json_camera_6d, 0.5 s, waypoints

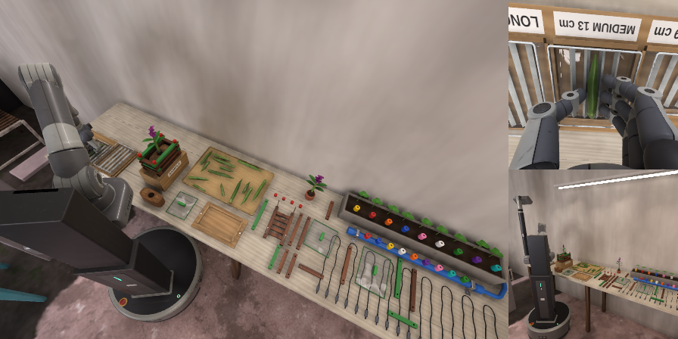R -958 -123 1366, -7 58 81, -90 -38 20, 23, tips 0 -25 176, 30 23 178, 0 22 178, -30 22 178. Base. Camera 1139, 6 -58 -81
{"arm": {"position": [-0.958, -0.123, 1.366], "rotation": [-0.421, 0.720, -0.552, -0.905, -0.378, 0.197], "gripper": 0.023, "thumb": [0.000, -0.025, 0.176], "index": [0.030, 0.023, 0.178], "middle": [0.000, 0.022, 0.178], "ring": [-0.030, 0.022, 0.178]}, "base": [0.000, 0.000, 0.000]}

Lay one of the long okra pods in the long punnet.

{"arm": {"position": [-0.916, -0.183, 1.345], "rotation": [-0.480, 0.695, -0.535, -0.875, -0.426, 0.232], "gripper": 0.032, "thumb": [0.000, -0.029, 0.176], "index": [0.030, 0.026, 0.178], "middle": [0.000, 0.027, 0.178], "ring": [-0.030, 0.026, 0.178]}, "base": [0.000, 0.000, 0.000]}
